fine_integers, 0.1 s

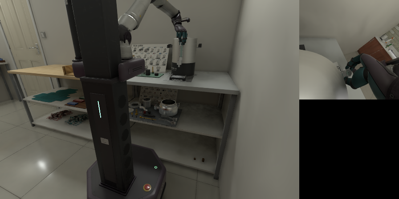R 560 -228 1049, 0 -1 -100, -81 -59 0, 21, tips 13 28 124, 24 64 125, 7 64 125, -10 41 59, -22 41 53. Base. Camera -598 -419 1044, 86 35 -37, 37 -93 -2
55965,-22819,104893,27941,-14269,62,2121,1319,2758,12433,2394,6394,12533,674,6362,12502,-1016,4149,5850,-2200,4070,5319,0,0,0

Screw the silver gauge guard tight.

56036,-22869,104916,29908,-9749,105,2569,1337,2591,12413,2394,6694,12533,674,6662,12502,-1015,4145,5674,-2149,4104,5276,8,-17,1
